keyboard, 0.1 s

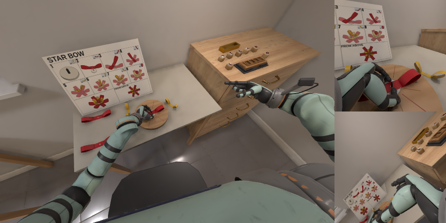R 244 289 286, -100 7 0, 3 34 94, 61, tips 13 -11 103, 13 89 104, 5 37 63. L -72 535 331, 63 72 29, 42 0 -91, 11, tips 15 -22 91, 15 -54 92, 5 -37 55. Base. Camera 554, 2 84 54, 100 -3 0

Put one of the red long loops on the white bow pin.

R> x1 L> thumb 0 2 0 index 0 -2 0
